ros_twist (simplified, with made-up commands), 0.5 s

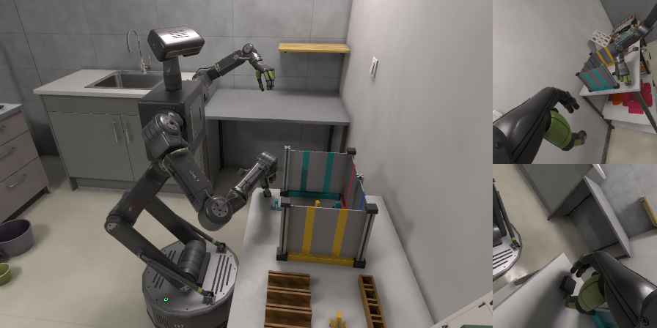R 380 -13 29, 20 5 -98, -26 97 0, 43, tips 15 18 124, 24 76 125, 6 75 125, -10 41 66, -21 38 59. L 341 425 337, 22 -26 -94, -60 72 -35, 44, tips 15 -17 124, 23 -76 125, 6 -76 125, -10 -40 66, -21 -39 60. Base. Camera 427 -1115 793, -10 86 -50, 99 12 0

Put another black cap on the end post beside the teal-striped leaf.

right_twist: {linear: {x: 0.001, y: 0.000, z: -0.021}, angular: {x: 0.00, y: 0.00, z: 0.00}}
right_gripper: {position: 0.028}
right_thumb: {thumb_x: 0.000, thumb_y: 0.009, thumb_z: 0.000}
right_index: {index_x: 0.000, index_y: -0.011, index_z: 0.000}
right_middle: {middle_x: 0.000, middle_y: -0.012, middle_z: 0.000}
right_ring: {ring_x: 0.000, ring_y: 0.000, ring_z: 0.000}
right_little: {little_x: 0.000, little_y: 0.000, little_z: 0.000}
left_twist: {linear: {x: 0.000, y: 0.000, z: 0.000}, angular: {x: 0.00, y: 0.00, z: 0.00}}
left_gripper: {position: 0.045}
left_thumb: {thumb_x: 0.000, thumb_y: 0.000, thumb_z: 0.000}
left_index: {index_x: 0.000, index_y: 0.000, index_z: 0.000}
left_middle: {middle_x: 0.000, middle_y: 0.000, middle_z: 0.000}
left_ring: {ring_x: 0.000, ring_y: 0.000, ring_z: 0.000}
left_little: {little_x: 0.000, little_y: 0.000, little_z: 0.000}
cmd_vel: {linear: {x: 0.000, y: 0.000}, angular: {z: 0.000}}
